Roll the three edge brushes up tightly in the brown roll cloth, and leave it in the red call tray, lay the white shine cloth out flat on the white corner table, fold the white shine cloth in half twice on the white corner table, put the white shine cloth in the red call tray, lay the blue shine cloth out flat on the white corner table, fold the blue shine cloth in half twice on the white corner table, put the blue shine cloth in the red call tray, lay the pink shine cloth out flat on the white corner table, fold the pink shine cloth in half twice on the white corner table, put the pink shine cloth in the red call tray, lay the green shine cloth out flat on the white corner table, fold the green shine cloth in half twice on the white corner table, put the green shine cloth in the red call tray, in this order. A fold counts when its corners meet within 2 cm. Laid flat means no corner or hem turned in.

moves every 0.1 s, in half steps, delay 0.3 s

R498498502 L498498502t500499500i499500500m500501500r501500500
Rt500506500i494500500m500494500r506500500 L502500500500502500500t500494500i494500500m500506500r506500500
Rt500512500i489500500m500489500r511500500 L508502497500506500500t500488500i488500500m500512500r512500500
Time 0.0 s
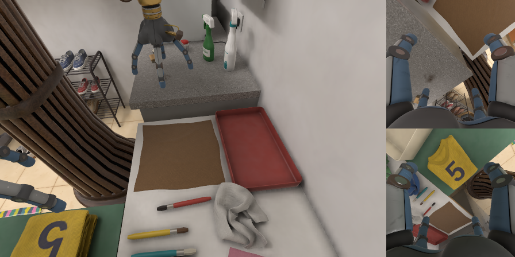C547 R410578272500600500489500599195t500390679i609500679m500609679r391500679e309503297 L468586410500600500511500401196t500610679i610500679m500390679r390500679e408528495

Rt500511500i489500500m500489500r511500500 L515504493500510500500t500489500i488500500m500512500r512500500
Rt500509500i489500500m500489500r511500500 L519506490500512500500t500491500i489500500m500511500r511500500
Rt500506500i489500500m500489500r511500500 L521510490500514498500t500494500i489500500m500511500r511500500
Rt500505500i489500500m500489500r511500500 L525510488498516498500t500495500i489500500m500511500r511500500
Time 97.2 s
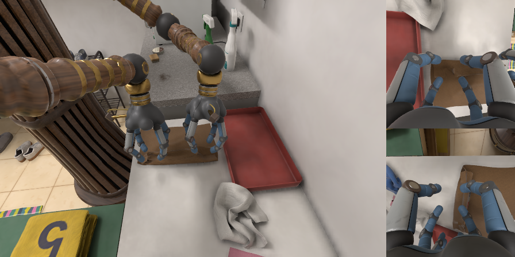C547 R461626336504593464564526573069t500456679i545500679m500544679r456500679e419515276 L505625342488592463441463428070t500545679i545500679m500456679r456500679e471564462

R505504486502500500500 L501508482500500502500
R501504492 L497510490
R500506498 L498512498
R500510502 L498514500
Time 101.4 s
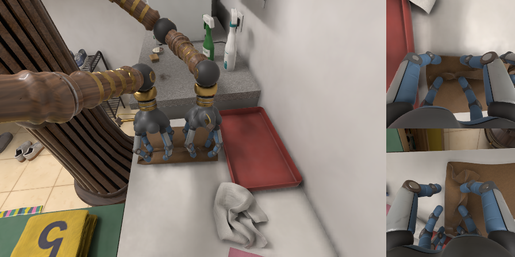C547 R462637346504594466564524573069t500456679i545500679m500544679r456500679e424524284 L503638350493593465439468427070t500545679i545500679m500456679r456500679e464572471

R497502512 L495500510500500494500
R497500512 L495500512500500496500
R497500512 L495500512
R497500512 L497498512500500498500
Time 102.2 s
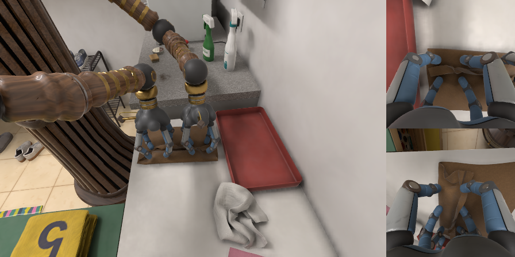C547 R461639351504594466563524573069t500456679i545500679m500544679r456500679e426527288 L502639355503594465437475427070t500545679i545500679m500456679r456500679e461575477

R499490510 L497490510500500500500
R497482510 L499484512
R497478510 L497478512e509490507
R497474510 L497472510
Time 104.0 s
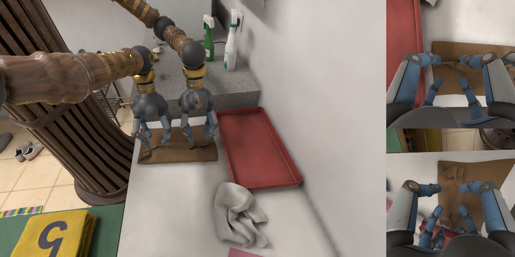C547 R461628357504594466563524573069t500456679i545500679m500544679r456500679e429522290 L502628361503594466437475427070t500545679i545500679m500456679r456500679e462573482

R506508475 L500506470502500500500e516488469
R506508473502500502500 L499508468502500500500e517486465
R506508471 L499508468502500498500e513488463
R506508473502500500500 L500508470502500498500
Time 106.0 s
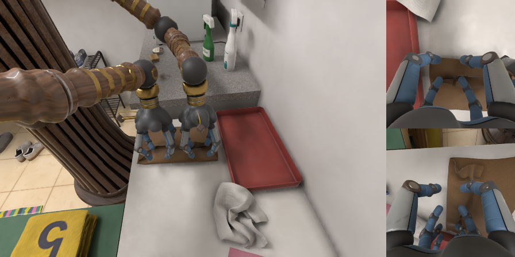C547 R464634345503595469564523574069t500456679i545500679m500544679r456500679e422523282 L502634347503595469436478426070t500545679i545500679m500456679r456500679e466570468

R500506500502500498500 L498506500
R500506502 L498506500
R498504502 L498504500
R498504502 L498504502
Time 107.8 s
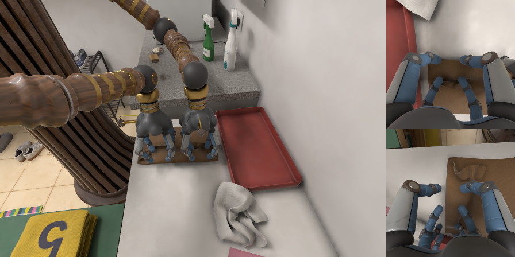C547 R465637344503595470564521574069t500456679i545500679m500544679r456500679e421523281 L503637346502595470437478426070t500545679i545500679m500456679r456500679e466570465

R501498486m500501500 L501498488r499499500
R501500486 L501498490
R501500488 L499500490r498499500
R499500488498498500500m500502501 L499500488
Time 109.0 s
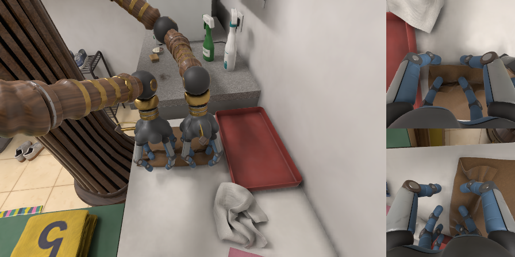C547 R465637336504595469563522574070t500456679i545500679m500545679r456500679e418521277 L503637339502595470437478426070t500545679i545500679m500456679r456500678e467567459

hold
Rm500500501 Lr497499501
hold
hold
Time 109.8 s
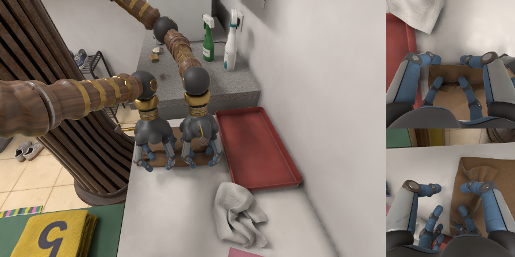C547 R465637335504595469563522574070t500456679i545500679m500545680r456500679e418521277 L503637338502595470437478426070t500545679i545500679m500456679r456501679e467567459

L500500500
R498500498 L500500498r496498500
R500500496 L500500496
R500498494 L500500494
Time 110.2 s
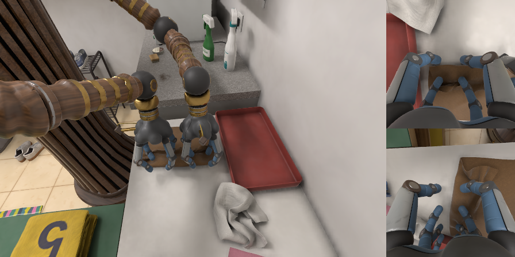C547 R465637335504595469563522574070t500456679i545500679m500545678r456500679e418521277 L503637338502595470437478426070t500545679i545500679m500456679r456500679e467567459

R499500492m500500501 L500500494498500498500
R497500490 L499500492
R497500490500502500500 L499500492r499499501
R499502490 L499500490
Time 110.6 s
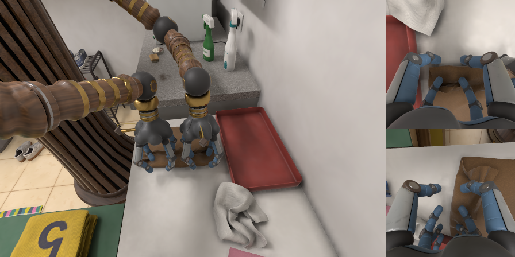C547 R465637334504595469563522574069t500456679i545500679m500545678r456500679e417521276 L504637337502595470437478426070t500545679i545500679m500456679r454500679e467567457

R499502490m501502501 L499500490
R499502490 L501500492r500499501
R497502490 L501500492
R497502490m501503501 L499500492r501500500
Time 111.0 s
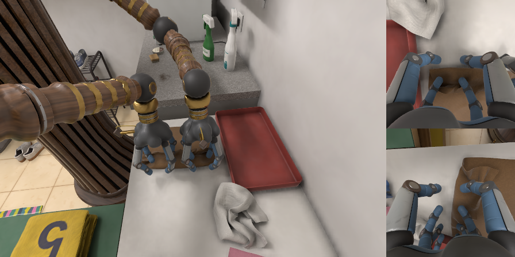C547 R466637332504595470564521574068t500456679i545500679m499543678r456500679e415521275 L504637335503595469437478426070t500545679i545500679m500456679r454499679e467566455

R499502492498500502500 L500500494
Rm501504502 L500500496
R498502498 L500500498
hold
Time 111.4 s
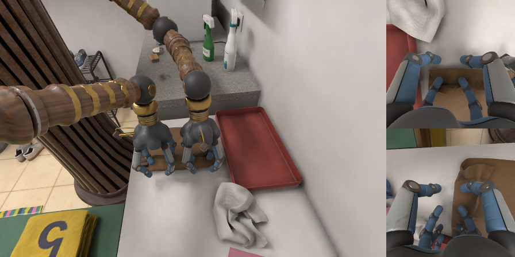C547 R466637330504595470564521574068t500456679i545500679m500543678r456500679e414521274 L504637333502595469437478426070t500545679i545500679m500456679r455499679e468566453

Rm501504502
hold
hold
R498502500m501504502 Lr500500501
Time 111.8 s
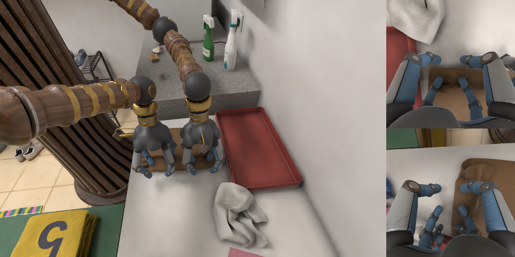C547 R466637329503595470564521574069t500456679i545500679m500544679r456500679e414520273 L504637332503595469437478426070t500545679i545500679m500456679r455500679e468566452

R498494500 L498492502
R498486500e506488502 L498484502e508490501
R498482500e506482500 L498478502
R500478502t500497500i503500500m500502499r497500500 L500476504t500497500i498500500m500502500r505500499
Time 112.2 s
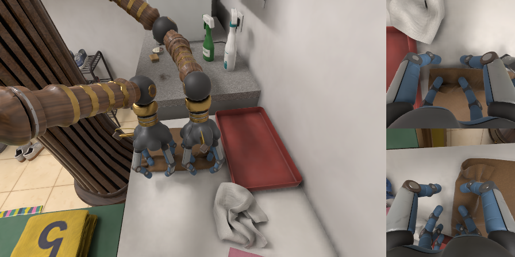C547 R466636329503595470564521574069t500456679i545500679m500545679r456500679e414520273 L504637332503595469437478426070t500545679i545500679m500456679r455500679e468566453

R502482506t500491500i508500500m499506498r491500500 L502474506t500492500i492500500m500508500r510500499
R504488506502500500500t500486500i514500500m499511498r486500500 L507472511502500500500t500488500i488500500m500511500r514500499
R509490507t500484500i516500500m499515499r484500500 L514472523504500502500t500488500i488500500m500511500r511500500
R515490509502500500500i512500500r488500500 L520470530506500504500t500495500i495500500m500505500r505500500
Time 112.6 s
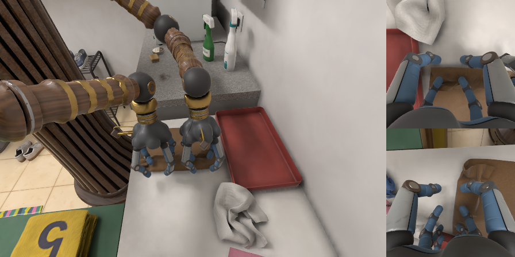C547 R466633329503595469564522574075t500454679i546500679m501548680r454500679e415517273 L504633332503595469437478426067t500543679i544500679m500457679r457500679e469564454

R519492511504500502500 L525470536508502503500t500496500i495500500m500505500r503500500
R521494512504500502500 L529468542508502503500t500497499i496500499m500503499r504500499e523470506
R523494514506500500500 L532468546508500505500t500494497i491500496m500508496r510500496e523468508
R523494514506500500500 L534468547510500505500t500499500i499500500m500501500r502500500e521470506
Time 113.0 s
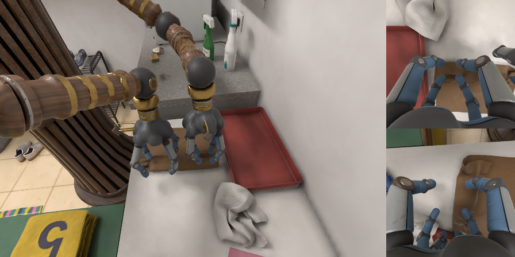C547 R468631330503596471563521574106t500437679i562500679m500562679r438500679e415516274 L508626337502596472437480425045t500531679i533500679m500467679r469500679e472561456

R523494514504500500500 L534470547510500505500t500502501r498500501e518472503
R523494514504500500500 L532472546510500505500e518472503
R521494512504500500500 L527476542510500503500
R515496511504500500500 L525480536508502503500
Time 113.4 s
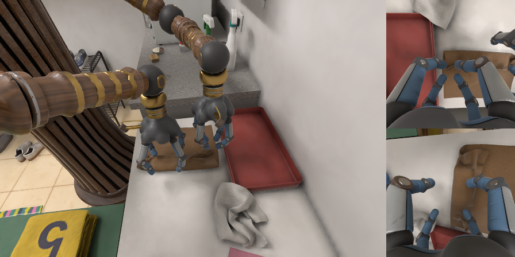C547 R474630333502597475563518575108t500436679i563500679m500564678r437500679e417517275 L515620347499598479437483424037t500528678i528500677m500472677r474500677e477555459

R513496509504500500500 L518484529506502504500
R509496507 L514486521504500502500
R504498504502500500500
hold
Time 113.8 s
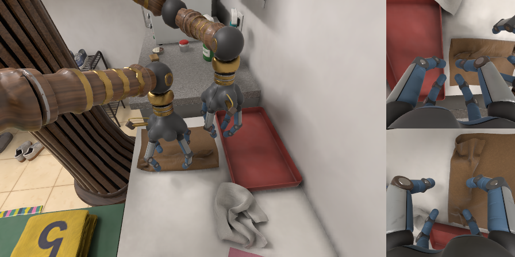C547 R478629336502597478563516576108t500436679i563500679m500564678r436500679e418517277 L522615356495599485437486424040t500530679i529500679m500470678r471500679e479551461

hold
L498498502
hold
hold
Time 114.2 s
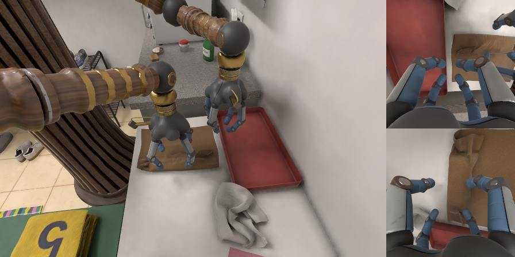C547 R480629336502598479563515576108t500436679i563500679m500564678r436500679e419518277 L523614358495599486437486424040t500530679i530500679m500470678r471500679e480550461

Re498512502
Re488534499
Re478556498
Re476560500
Re478558504
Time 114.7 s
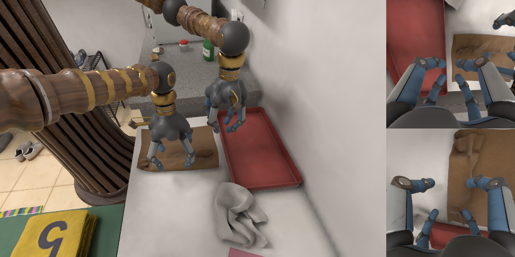C547 R479629336502598479563515576108t500436679i563500679m500564678r436500679e417521276 L523614358495599486437486424040t500530679i530500679m500470678r471500679e480550461

Re478558506
Re479558510
Re479556512
Re479556514
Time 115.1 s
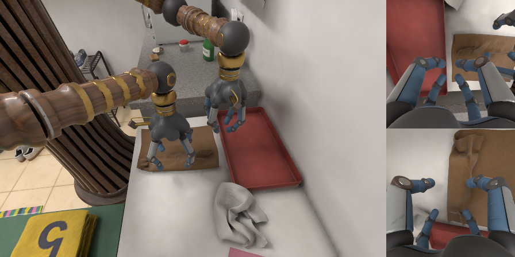C547 R479629336501598479563515576108t500436679i563500679m500564678r436500679e411533276 L523614358495599486437486424040t500530679i530500679m500470678r471500679e480550461

Re485542513
hold
hold
hold
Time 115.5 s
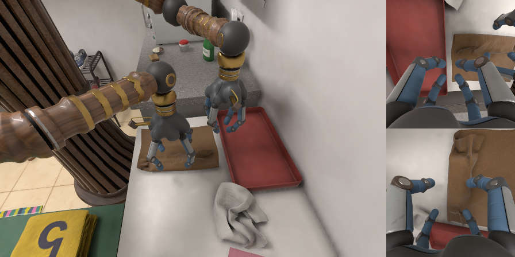C547 R479629336501598480563515576108t500436679i563500679m500564678r436500679e406544277 L523614358495599486437486424040t500530679i530500679m500470678r471500679e480550461

hold
R498500502502500500500
R498504504506500500500
R498506504508502499500
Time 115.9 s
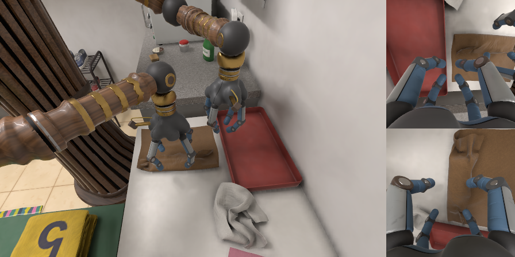C547 R480629336502598479563515576108t500436679i563500679m500564678r436500679e406545278 L523614358495599486437486424040t500530679i530500679m500470678r471500679e480550461

R498508504510502501500
R498510504512502501500
R498512504512502499500
R498512506512502499500
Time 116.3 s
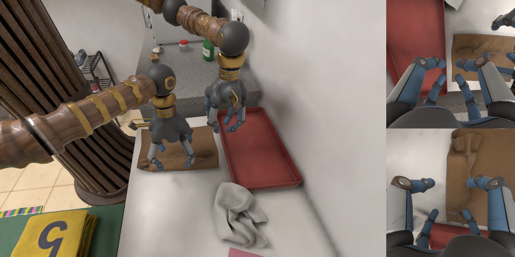C547 R479631337501599485564511576108t500436679i563500679m500564678r436500679e403546277 L523614358495599486437486424040t500530679i530500679m500470678r471500679e480550461

R498512504512502501500
R498512504510502501500
R498512504508502499500
R498512504508500499500
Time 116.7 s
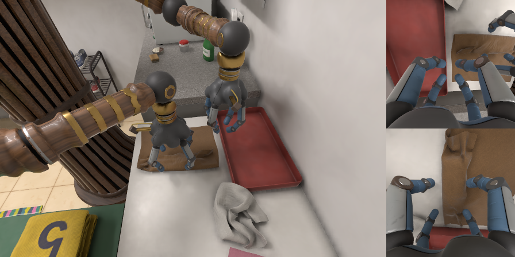C547 R479634338500600494565504576108t500436679i563500679m500564678r436500679e399550276 L523614358495599486437486424040t500530679i530500679m500470678r471500679e480550461

R498512502
R498510502502500500500
R498510502
R498512500
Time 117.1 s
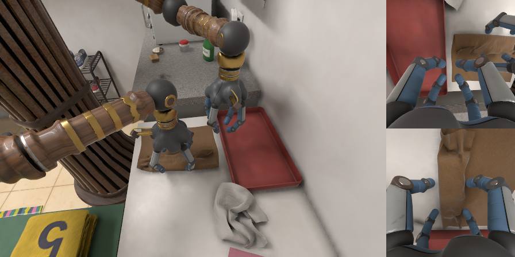C547 R479637339500600499565500576108t500436679i563500679m500564678r436500679e397552276 L523614358495599486437486424040t500530679i530500679m500470678r471500679e480550461

R498512500
R498510502
R498510502
R498508502
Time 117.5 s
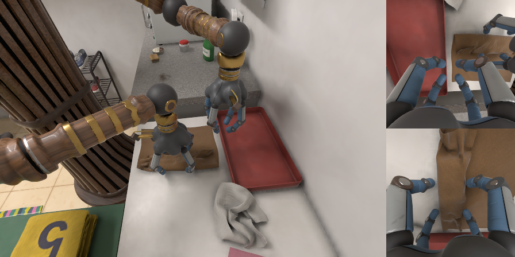C547 R479640338500600500566500575108t500436679i563500679m500564678r436500679e396554277 L523614358495599486437486424040t500530679i530500679m500470678r471500679e480550461

R498504502
hold
hold
hold
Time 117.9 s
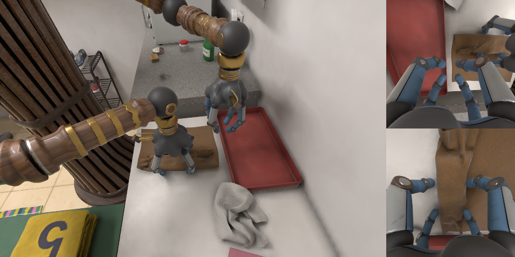C547 R479642339500600500566500575108t500436679i563500679m500564678r436500679e396555277 L523614358495599486437486424040t500530679i530500679m500470678r471500679e480550461

R498498500t500505500i495500500m500495500r505500500
Rt500511500i489500500m500489500r511500500
R500500498t500512500i488500500m500488500r512500500
R500500496t500511500i488500500m500488500r512500500
R500498496t500503499i495500499m500495499r505500499
R500498496t500509498i487500497m500487497r513500497
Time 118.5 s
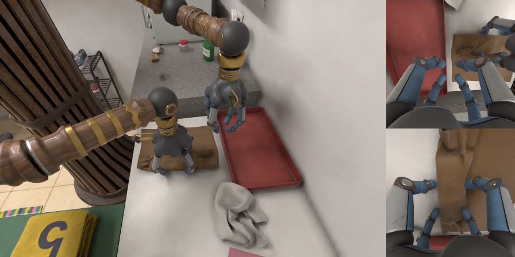C547 R479642338500600500566500576090t500446679i555500679m500555679r445500679e396555277 L523614358495599486437486424040t500530679i530500679m500470678r471500679e480550461

R498498494t500514496i480500494m500480494r521500494
R498498494t500514496i480500494m500481494r520500494
R500500496t500509498i487499496m500488497r513501496
R500504494t500501501i499497501m498499501r502502500
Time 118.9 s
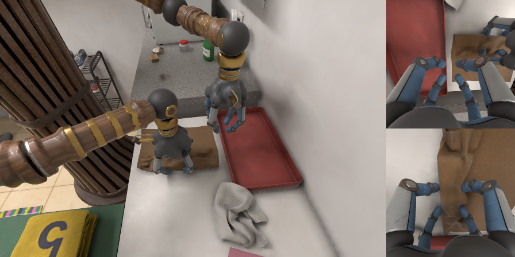C547 R480642337500600500566500576067t500456677i543501677m500543676r457499677e396554277 L523614358495599486437486424040t500530679i530500679m500470678r471500679e480550461

R500504494t500498502i503496502m497504502r497503502
R500504494i503496502m497504502
R498504496t500497501i505496502m497505502r495502502
Ri503497502
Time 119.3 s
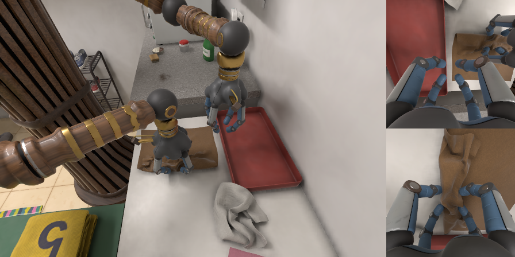C547 R480642336500600500566500575061t500459677i539504676m503539676r461498676e395554276 L523614358495599486437486424040t500530679i530500679m500470678r471500679e480550461

R498502500
hold
hold
hold
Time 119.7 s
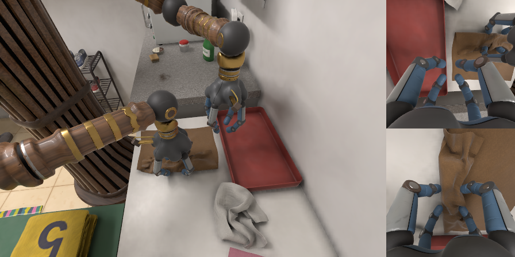C547 R480642335500600500566500575069t500456678i545502679m501544678r456499678e395554276 L523614358495599486437486424040t500530679i530500679m500470678r471500679e480550461

hold
hold
Rt500501500
hold
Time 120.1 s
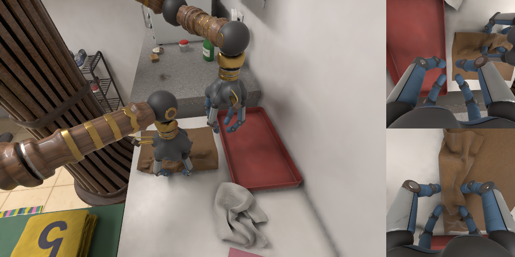C547 R480642335500600500566500575069t500455678i545501679m501544678r456499678e395554276 L523614358495599486437486424040t500530679i530500679m500470678r471500679e480550461

hold
hold
hold
hold
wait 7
